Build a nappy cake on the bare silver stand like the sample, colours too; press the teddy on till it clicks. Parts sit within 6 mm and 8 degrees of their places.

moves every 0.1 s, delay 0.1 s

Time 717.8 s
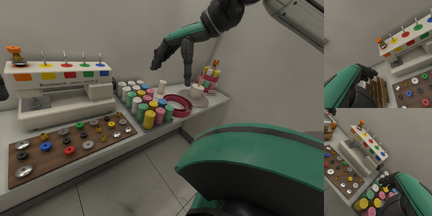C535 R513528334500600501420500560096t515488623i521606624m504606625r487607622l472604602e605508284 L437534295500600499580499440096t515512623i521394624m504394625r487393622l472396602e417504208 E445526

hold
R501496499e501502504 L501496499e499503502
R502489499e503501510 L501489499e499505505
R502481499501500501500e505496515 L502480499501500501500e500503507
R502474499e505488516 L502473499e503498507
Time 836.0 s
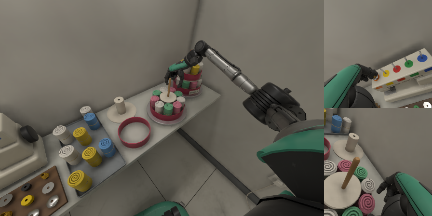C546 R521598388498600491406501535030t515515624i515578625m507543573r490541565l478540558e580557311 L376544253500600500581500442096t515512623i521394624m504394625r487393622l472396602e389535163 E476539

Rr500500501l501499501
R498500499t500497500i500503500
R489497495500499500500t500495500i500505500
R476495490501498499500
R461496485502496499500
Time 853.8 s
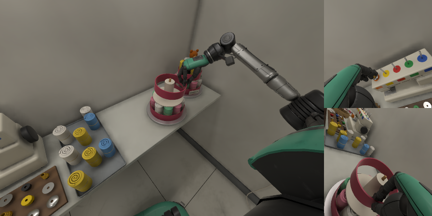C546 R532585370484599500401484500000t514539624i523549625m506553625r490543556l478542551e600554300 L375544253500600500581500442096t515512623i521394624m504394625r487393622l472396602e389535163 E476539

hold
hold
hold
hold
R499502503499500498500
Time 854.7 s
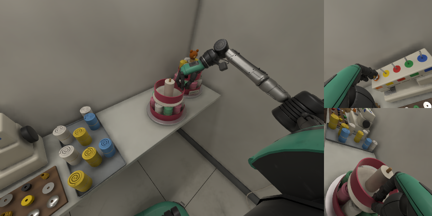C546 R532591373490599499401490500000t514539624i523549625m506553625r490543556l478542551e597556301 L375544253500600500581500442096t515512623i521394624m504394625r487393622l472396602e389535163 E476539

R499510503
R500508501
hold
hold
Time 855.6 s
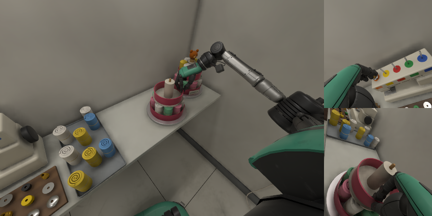C546 R532594373492600498400492500000t515539625i523550625m507553625r490543556l478542551e595557302 L375544253500600500581500442096t515512623i521394624m504394625r487393622l472396602e389535163 E476539

hold
R501500500
Rt504519493i499495499m499491496
Rt501507498i500499500m500497499
Rt500499500i499500500m500501500
Rt499498500i499500500
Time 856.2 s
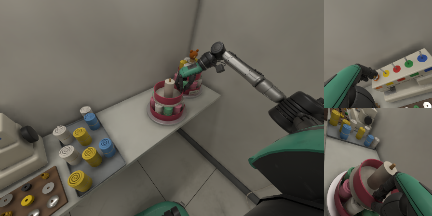C546 R532594373492600498400492500000t516540625i524552626m507553625r490543556l478542551e595557302 L375544253500600500581500442096t515512623i521394624m504394625r487393622l472396602e389535163 E476539

Rt500498500i499500500m500502500
Rt500498500i500502500m500503500
Rt500495499i501510501m500506500r500499501l500499501
Rt500495499i501513501m500506500r500499502
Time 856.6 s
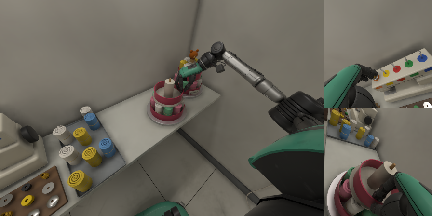C546 R532594373492600498400492500002t515536625i523552626m507556625r490543556l478542551e595557302 L375544253500600500581500442096t515512623i521394624m504394625r487393622l472396602e389535163 E476539

Ri501510499m500504500r500498506l501498505
Rt500499500i500504498r500499504l501499503
Ri500500498r500497504l500500504
Rt500501500r500499505l500499504
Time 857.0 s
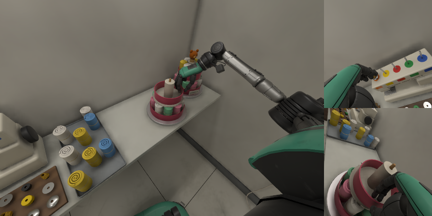C546 R532594373492600498400492500014t515532624i524561626m507561625r490541560l478540555e595557302 L375544253500600500581500442096t515512623i521394624m504394625r487393622l472396602e389535163 E476539

R501497499t500501500l501499504
R501486499
R500472499r500500502
R500458500r500500501l500500501
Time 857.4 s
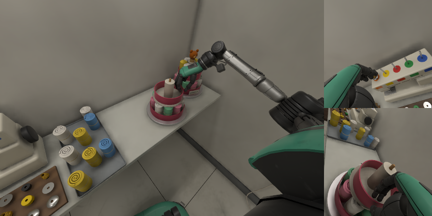C546 R532593372492600498400492500013t515533624i524561625m507561625r490540565l479539559e595556302 L375544253500600500581500442096t515512623i521394624m504394625r487393622l472396602e389535163 E476539

R500452499
R500456499
R500468499500500499500
R500483500
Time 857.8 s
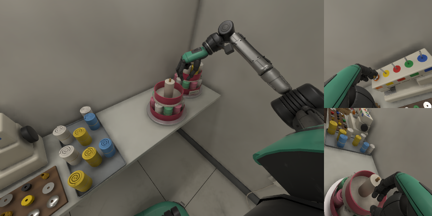C546 R532575373492600498400492500013t515533624i524561625m507561625r490540566l478539560e594551305 L375544253500600500581500442096t515512623i521394624m504394625r487393622l472396602e390535163 E476539

hold
hold
hold
hold
hold
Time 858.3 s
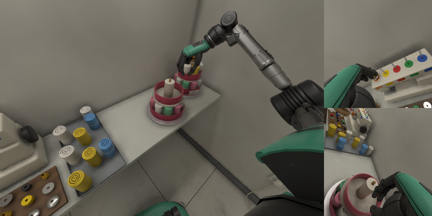C546 R532571373493600498400493501013t515533624i524561625m507561625r490540566l478539560e594550306 L375544253500600500581500442096t515512623i521394624m504394625r487393622l472396602e389535163 E476539

Rt500495501i500507502m499497498
Rt499482503i498521504m498486486
Rt500467501i496535501m499482468
Rt500462498i492536496m500488459
R500499500t501471496i494525495m501497466
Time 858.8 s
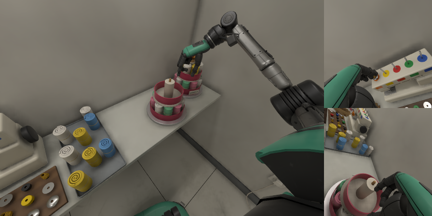C546 R532571373493600498400493501041t514510627i521588628m505544602r490540566l478539560e594550306 L375544253500600500581500442096t515512623i521394624m504394625r487393622l472396602e389535163 E476539

Ri495512497m501501481
Rm501500492
Rm500499497
R500501502t500507501i500498500
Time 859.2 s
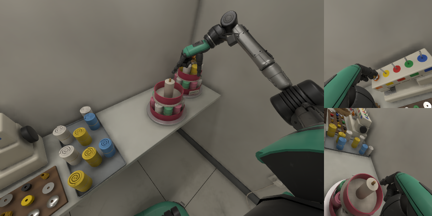C546 R532571373493600498400493501071t515488623i515605624m506544575r490540566l478539560e594550306 L375544253500600500581500442096t515512623i521394624m504394625r487393622l472396602e389535163 E476539

R497508511500502499500t500513501i500494501
R494516522501504498500t500516501i500489501
R490524533501505497500t500513500i500491500e475501515
R488527540501506496500t500511500i500494499e468498518
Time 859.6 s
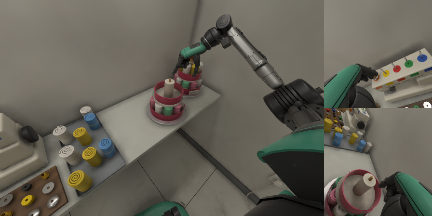C546 R531575378495600499400495504051t515502624i515594627m506543574r490540566l478539560e590551308 L375544253500600500581500442096t515512623i521394624m504394625r487393622l472396602e389535163 E476539

R489525535501506496500i500493499
R492518525501504497500t500505500i499500500
R496509513501502498500t500510499i500493500m500500498r500501499l501500499
R499502505501501499500t500501500i500497500m501500500r500501500l501500500
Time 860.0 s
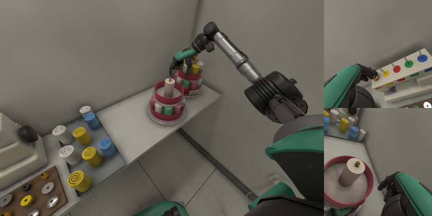C546 R527584390499600499401500510040t515511624i515588626m506543574r490540566l478539560e578550314 L376544253500600500581500442096t515512623i521394624m504394625r487393622l472396602e390535163 E476539

hold
Rt500498501i500499500m500500501r500500501
R500502500t500498500i500498500
R500510500
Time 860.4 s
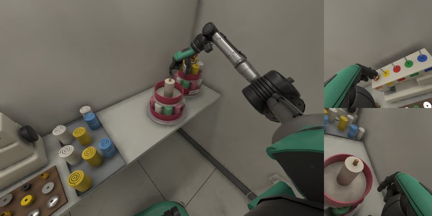C546 R527584391500600500401500511036t515513625i515584626m506543574r490540566l479539560e577550315 L376544253500600500581500442096t515512623i521394624m504394625r487393622l472396602e389535163 E476539

R500518499
R500521498
R500518498
R500510497
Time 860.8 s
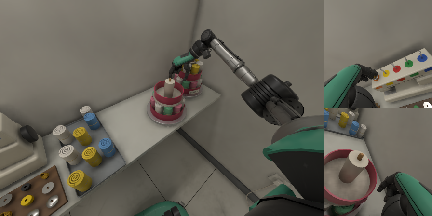C546 R527591391500600500401500511036t515512624i515583626m506543574r490540566l479539560e577552314 L376544253500600500581500442096t515512623i521394624m504394625r487393622l472396602e389535163 E476539

R500503495
R500500494
R499500494
hold
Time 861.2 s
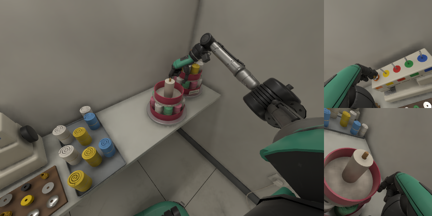C546 R527593389500600500401500511036t515512624i515583626m506543574r490540566l479539560e579554312 L376544253500600500581500442096t515512623i521394624m504394625r487393622l472396602e389535163 E476539

R500498499
R501490501
R501482502
R500479503
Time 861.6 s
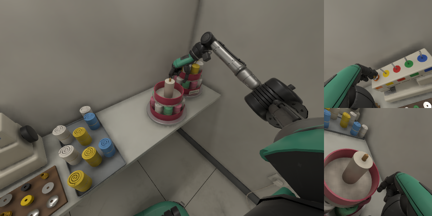C546 R527591389500600500401500511036t515512624i515582626m506543574r490540566l479539560e580554312 L376544253500600500581500442096t515512623i521394624m504394625r487393622l472396602e389535163 E476539

R500481502
R500488501
hold
hold
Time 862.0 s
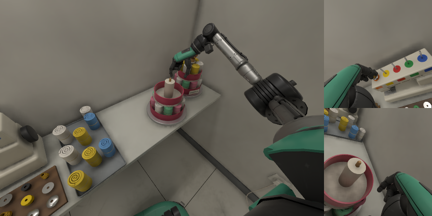C546 R527584389500600500401500511036t515512624i515582626m506543574r490540566l479539560e579551313 L376544253500600500581500442096t515512623i521394624m504394625r487393622l472396602e389535163 E476539

hold
R500508501
R500516501
R499521501
R499519500
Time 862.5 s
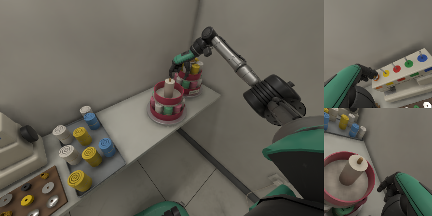C546 R527589390500600500401500511036t515512624i515582626m506543574r490540566l479539560e578552313 L376544253500600500581500442096t515512623i521394624m504394625r487393622l472396602e389535163 E476539

R499513498
R499506496
R500500495
R500499495
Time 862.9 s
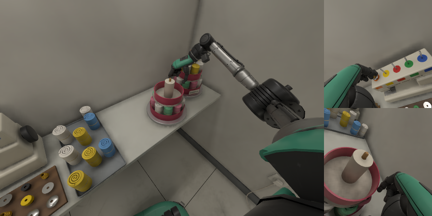C546 R526593389500600500401500511036t515512624i515582626m506543574r490540566l479539560e579554312 L376544253500600500581500442096t515512623i521394624m504394625r487393622l472396602e389535163 E476539

hold
R499498499
R500490501
R500482502
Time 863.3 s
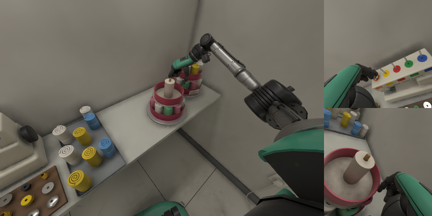C546 R526593388500600500401500511036t515512624i515582626m506543574r490540566l479539560e580555312 L376544253500600500581500442096t515512623i521394624m504394625r487393622l472396602e389535163 E476539

R501479502
R500481501
R500488501
hold
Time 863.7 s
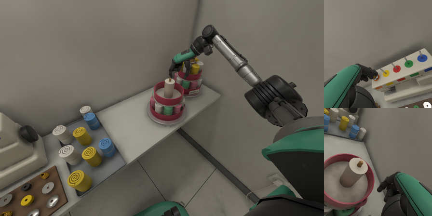C546 R527585389500600500401500511036t515512624i515582626m506543574r490540566l479539560e579552313 L376544253500600500581500442096t515512623i521394624m504394625r487393622l472396602e389535163 E476539

hold
hold
hold
R488497498501501500500
R474493496e495498502
